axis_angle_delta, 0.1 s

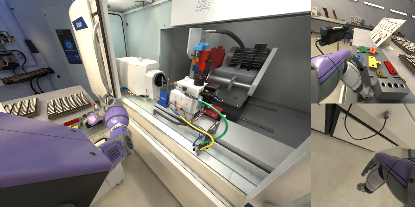R 60 -372 640, -48 4 -88, 68 -62 -39, 13, tips 14 27 125, 15 67 125, 6 43 74, -10 40 66. L 241 712 999, -2 71 -71, 100 1 -1, 51, tips 15 0 125, 15 -89 126, 7 -44 63, -10 -43 56. Base. Head 37 31. Camera 77 55 1456, 68 52 -52, 60 -80 0

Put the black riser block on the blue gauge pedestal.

right position: -0.1 0.0 0.0; rotation: 0.47 0.88 -0.04 0.1; gripper: 1.3; thumb: 0.0 0.1 0.0; index: 0.0 -0.1 -0.1; middle: 0.0 0.0 0.0; ring: 0.0 0.0 0.0
left position: 1.4 0.3 5.2; rotation: 0.01 0.08 -1.00 5.2; gripper: 3.6; thumb: 0.5 -3.3 -0.2; index: 0.2 3.1 -0.3; middle: 0.0 0.0 -0.1; ring: 0.0 0.0 0.0
base: 0.0 0.0 0.0
